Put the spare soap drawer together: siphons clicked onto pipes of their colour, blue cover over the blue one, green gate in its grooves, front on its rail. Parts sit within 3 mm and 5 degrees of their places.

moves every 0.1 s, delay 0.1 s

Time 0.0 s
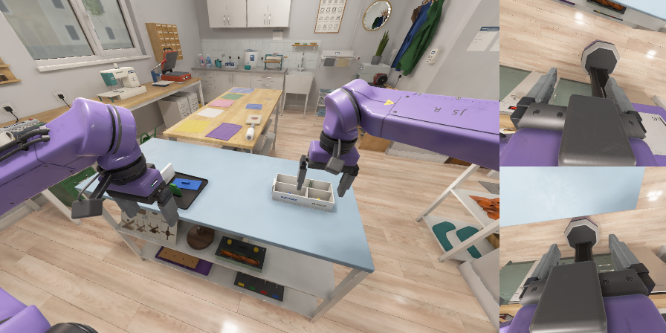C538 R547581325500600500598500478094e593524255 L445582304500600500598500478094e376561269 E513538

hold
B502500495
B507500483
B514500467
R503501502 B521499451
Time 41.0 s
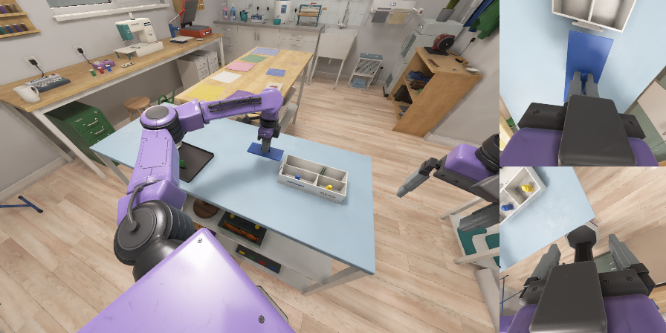C548 R593577288500600500572500430094e595520204 L520620377500600500462500407011e443566343 E545548

L555504465500502500500e542495504
L554506463e543497502
L551509464e542499500
L540513470500501499500
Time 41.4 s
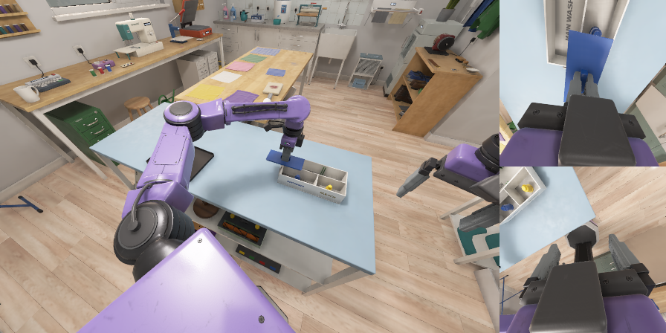C548 R593577288500600500572500430094e595520204 L541622364499600500460500408011e462564345 E545548

L528516478
L515512488500501499500
hold
hold
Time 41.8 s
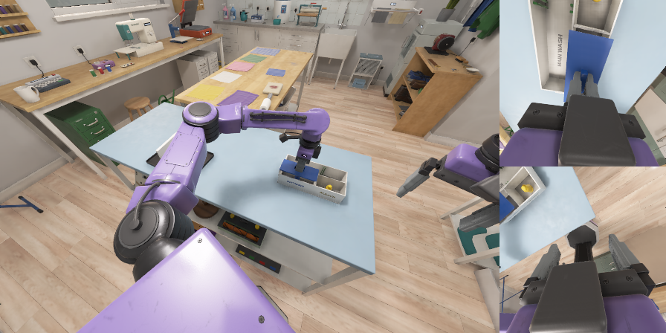C548 R592577288500600500572500430094e595520204 L551627357500600500459500409011e468565345 E545548

hold
hold
L500500500
L500502500
L500504500
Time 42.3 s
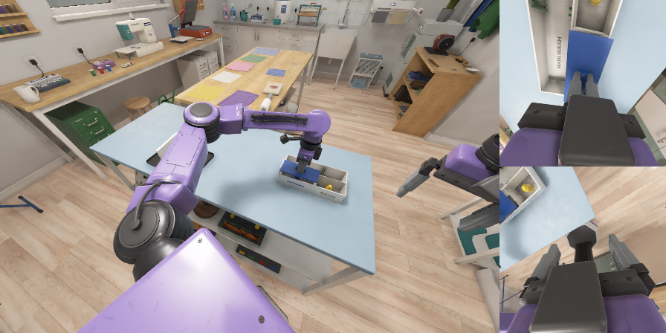C548 R593577288500600500572500430094e595520204 L551627356500600500459500409011e468565345 E545548

L500506500
L500507500
L500507500
L500507500
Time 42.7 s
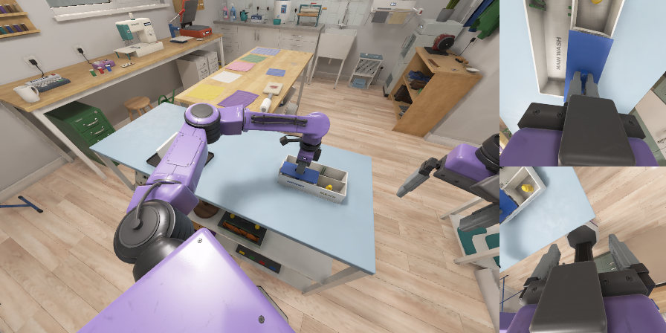C548 R593577288500600500572500430094e595520204 L551629356500600500459500409011e468565345 E545548

L500507500
L500507500
L500506499
hold
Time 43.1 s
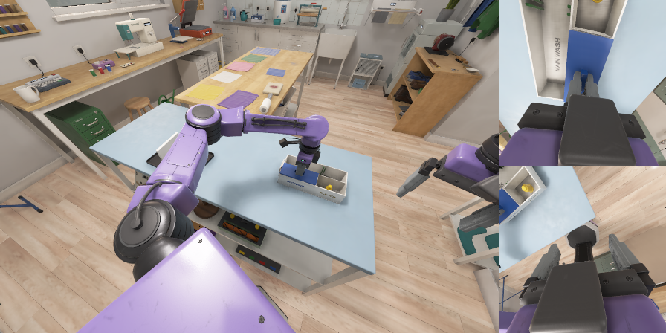C548 R593577288500600500572500430094e595520204 L551631357500600500459500409011e469566345 E545548

hold
hold
L499500500500500500512
hold
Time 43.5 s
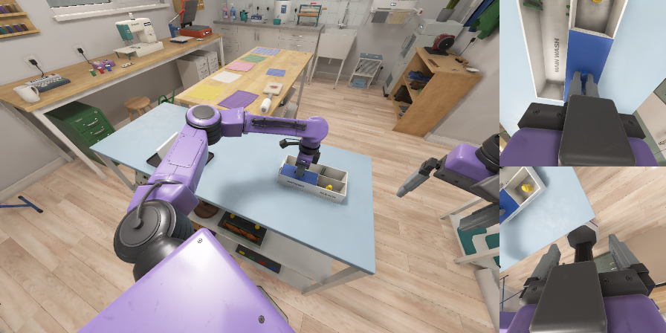C548 R593577288500600500572500430094e595520204 L551632356500600500459500409023e469566345 E545548

hold
hold
L496487503
L489476508e488492500
L474469517e474492501
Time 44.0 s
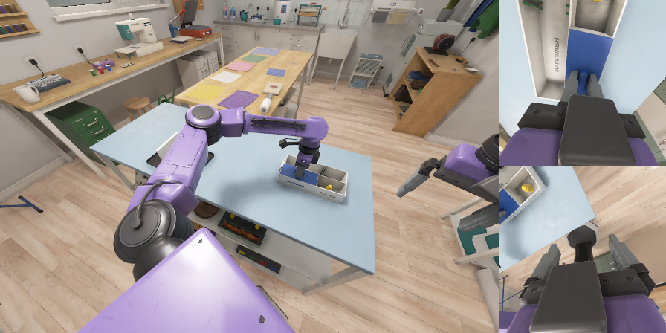C548 R593577288500600500572500430094e595520204 L551631357500600500459500409023e468566345 E545548

L459473524500500500509e463495501
L447480529e455500500
L441489531500501500500
L438495530
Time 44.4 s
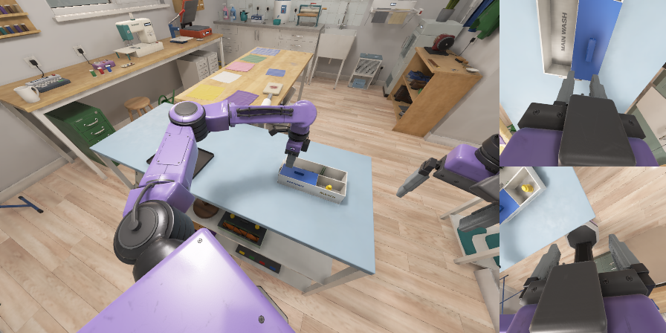C548 R593577288500600500572500430094e595520204 L539622364501600500459501409032e457564345 E545548

L438498528
L436499525500501501500
L435500523
L434500521
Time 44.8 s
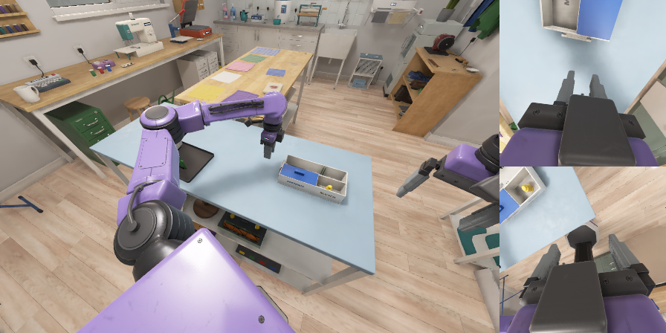C548 R593577288500600500572500430094e595520204 L517620374501600500458501409032e439566342 E545548

L434500519499501501500
L434500515
L433501512
L433500510500501501500
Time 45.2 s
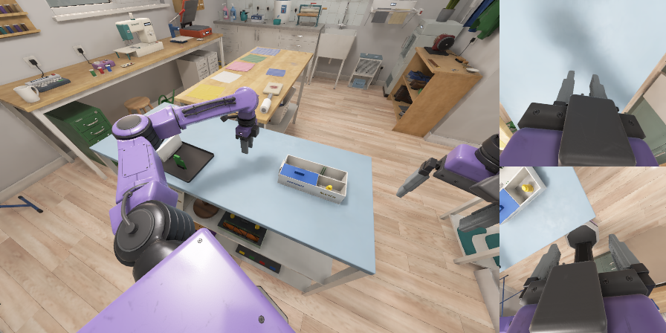C548 R593577288500600500572500430094e595520204 L494620380501600500457500410032e423569336 E545548

L432500508
L432500505
L432500503500501500500e467513468
L432500500
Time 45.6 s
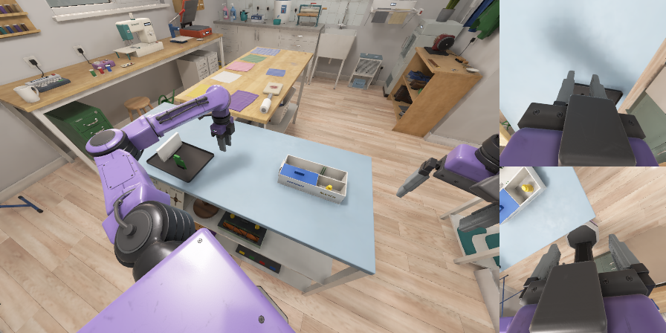C548 R593577288500600500572500430094e595520204 L471621383500600500456500410032e410575326 E545548

L431500498
L432501495
L432502493500501501500
L433504491
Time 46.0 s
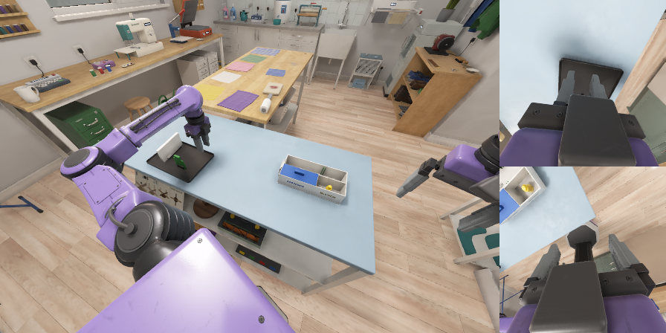C548 R593577288500600500572500430094e595520204 L447621383501600500456500410032e400579314 E545548

L436506490
L446510491
L460512492
L477510495
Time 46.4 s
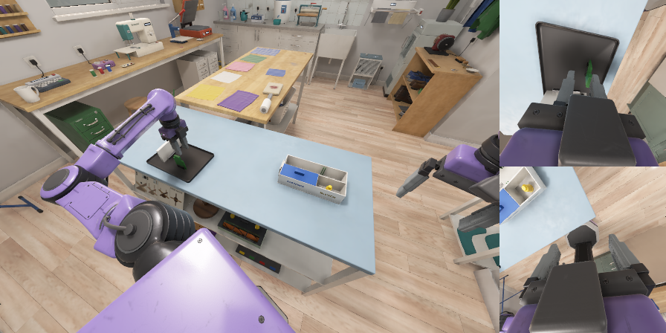C548 R593577288500600500572500430094e596520204 L425623379501600500455500411032e395584302 E545548

hold
hold
hold
L500508500500501500500
